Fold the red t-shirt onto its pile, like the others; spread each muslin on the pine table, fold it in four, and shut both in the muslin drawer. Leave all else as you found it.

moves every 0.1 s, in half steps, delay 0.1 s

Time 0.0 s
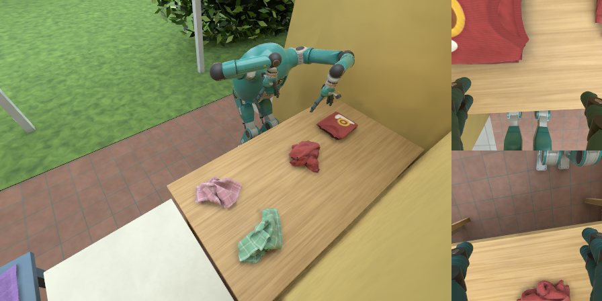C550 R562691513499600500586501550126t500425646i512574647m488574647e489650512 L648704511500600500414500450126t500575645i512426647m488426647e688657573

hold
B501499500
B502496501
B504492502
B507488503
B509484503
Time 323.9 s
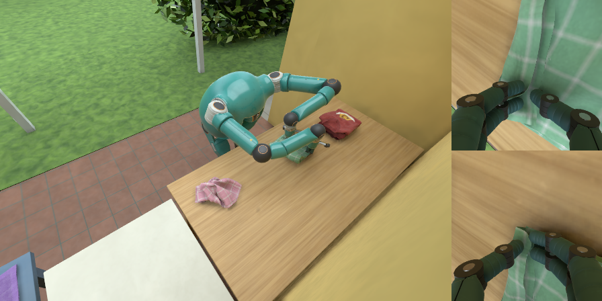C550 R628735455525591534457542420006t500488646i512511647m488511647e544695409 L601735474527591532458541419007t500513646i512489646m488489646e643661497

R507500507 L507500507
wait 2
R500500500
R500500502 L500500502
R505500505 L507500507
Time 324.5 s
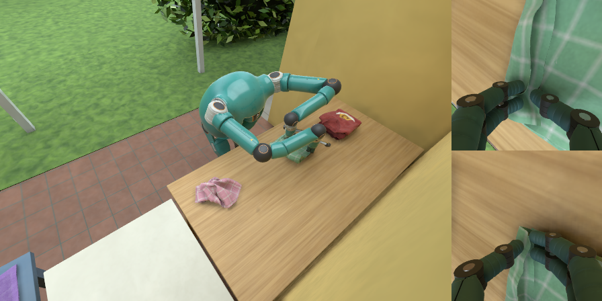C550 R629735456525590535458543420006t500488646i512511647m488511647e545695410 L602735475529590533459543420007t500513646i512489646m488489646e643661498

R509500509 L514500512502500500500
R512500511 L516498516e508492517
R512498512502500500500 L516498516
R512498512 L514498514
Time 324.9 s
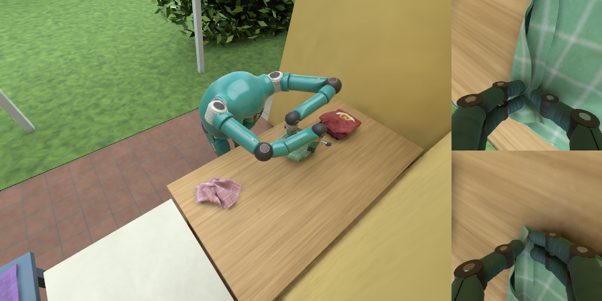C550 R631735457525590535457543420006t500488646i512511647m488511647e547695411 L605735478529590534459543420007t500513646i512489646m488489646e644661501

R514498512 L514498514
R516496512 L516496514
R514494514 L516496516
R514492514 L516494516
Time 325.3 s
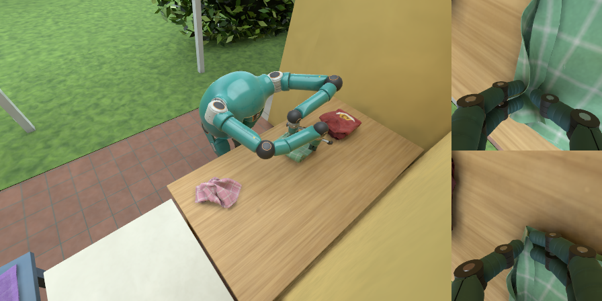C550 R633735460525590536458544421006t500488646i512511647m488511647e549694414 L608735481529590534459543420007t500513646i512489646m488489646e647660505

R514490514 L514492514
R514488510 L512492511
R511486507 L509490509
R509484505 L507488505
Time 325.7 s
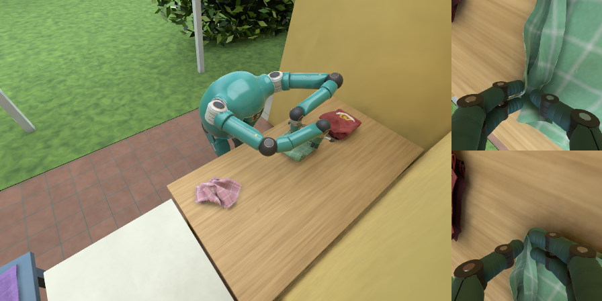C550 R636733463525590536458543421006t500488646i512511647m488511647e552692417 L611733484529590534459543420007t500513646i512489646m488489646e649659510

R507484505 L507486505
R506482503 L507482505
R506480503 L505480503
R505478503 L505480503
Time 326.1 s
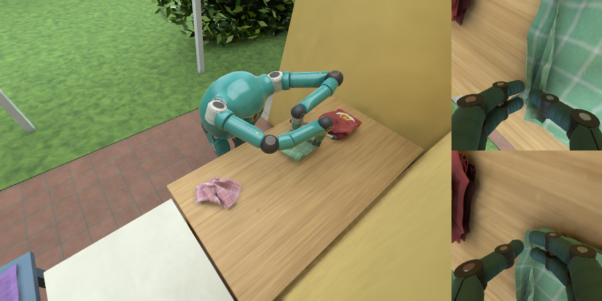C550 R638729464525590536458543421006t500488646i512511647m488511647e554690419 L612730485529590534459543420007t500513646i512489646m488489646e649657513

R504476501 L503478504
R504474499 L502476502
R502476500 L502476500
R500486500 L500486500
